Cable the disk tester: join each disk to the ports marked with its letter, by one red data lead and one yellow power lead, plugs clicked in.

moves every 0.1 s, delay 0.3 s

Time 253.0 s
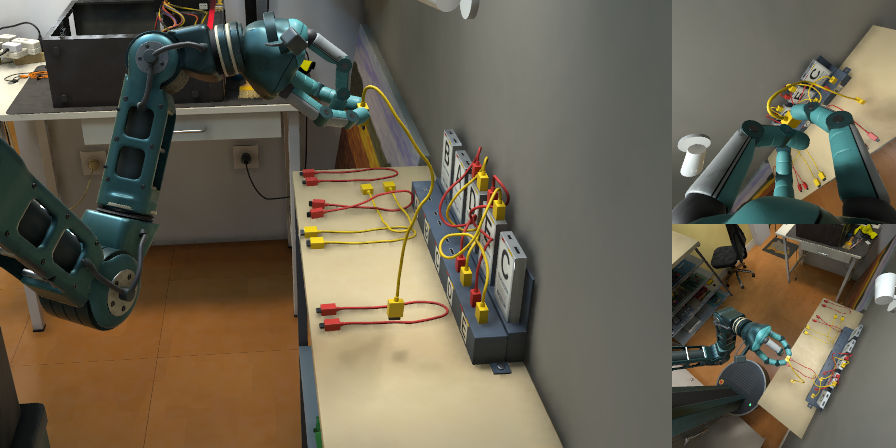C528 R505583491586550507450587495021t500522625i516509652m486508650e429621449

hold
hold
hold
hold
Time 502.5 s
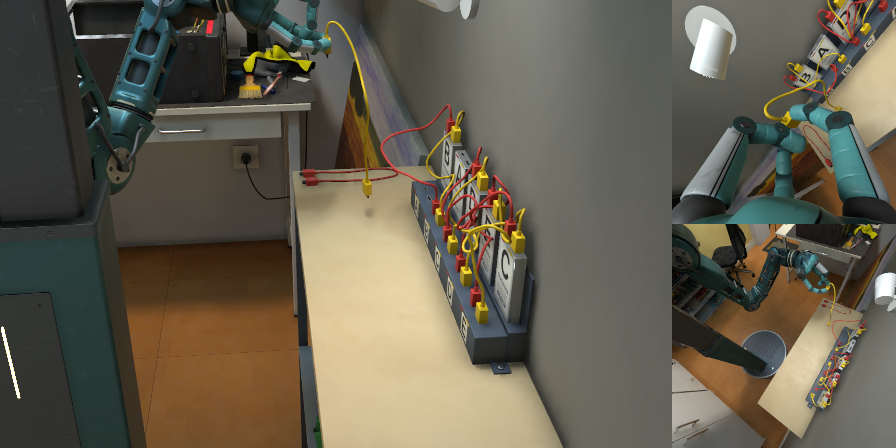C528 R494586574586550508450587496018t500516618i515508651m484509651e412618526

R500524500499500500500
R500520499
R501526499497500500500
R504536499496499500500
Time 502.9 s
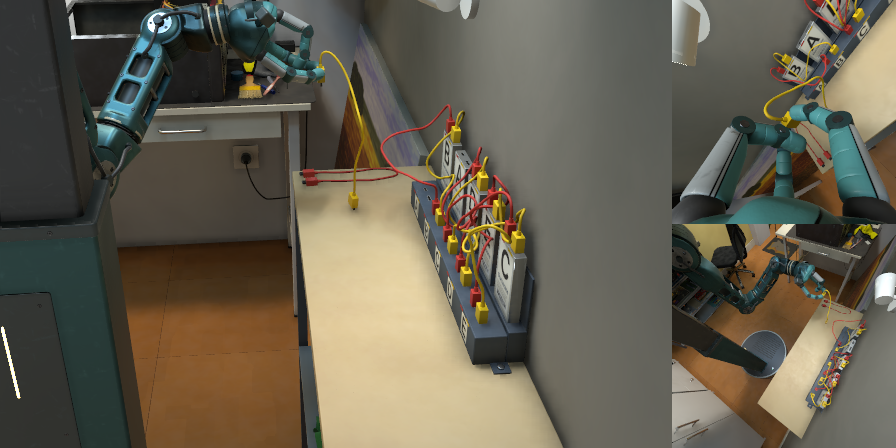C528 R492600575586550507450587496018t500517618i515508651m484509651e407620520

R508544497495500499500
R513547495495500499500
R520546494498499498500
R527542494502498496500
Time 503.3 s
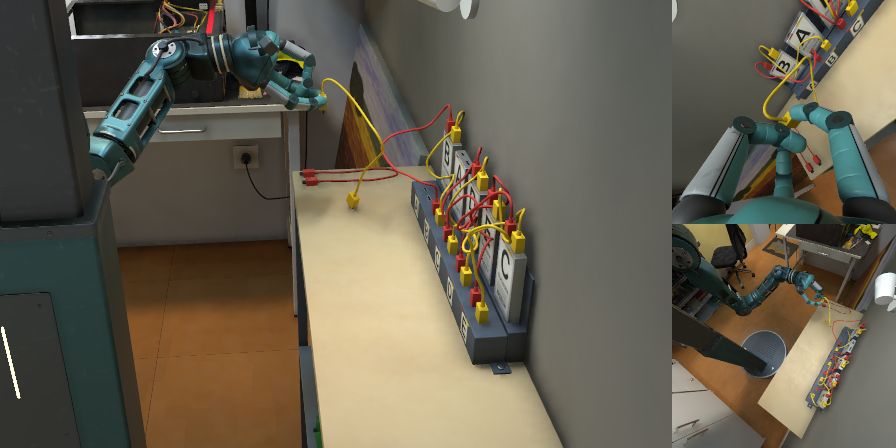C528 R493612574587550506451587492018t500516618i515508651m484509651e405621515

R535535493505497495500
R541528494507497496500
R545522495506499499500
R547517497504501501500
